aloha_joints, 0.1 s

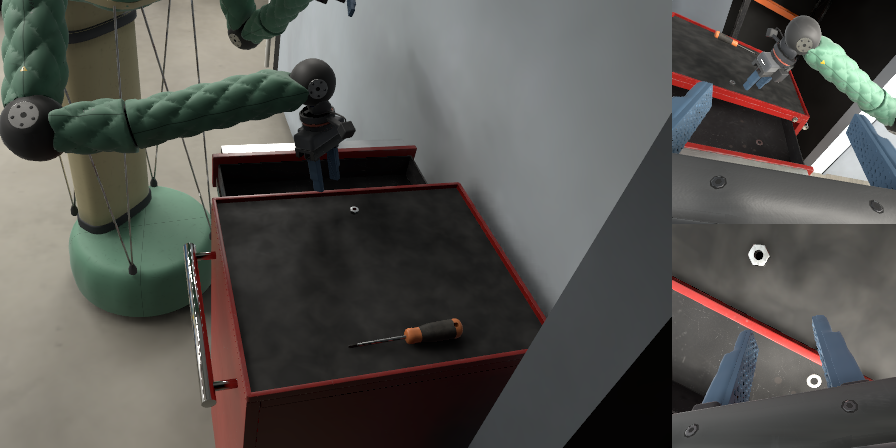R joints 44 42 -49 105 -134 92 50, 810 -257 1011, 31 -3 -95, -9 -100 0, 45. L joints 2 17 -5 140 -114 60 -11, 579 89 1214, 53 -84 -7, -81 -53 26, 110. Torso joints 849. Camera 1215 -1139 1768, -28 69 -67, 86 49 14
[0.039, 0.295, -0.079, 2.449, -1.993, 1.045, -0.186, 1.00, 0.775, 0.740, -0.851, 1.832, -2.342, 1.602, 0.881, 0.41, 0.849]

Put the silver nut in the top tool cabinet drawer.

[0.037, 0.295, -0.078, 2.452, -1.993, 1.045, -0.186, 1.00, 0.822, 0.702, -0.873, 1.717, -2.330, 1.522, 0.721, 0.41, 0.849]
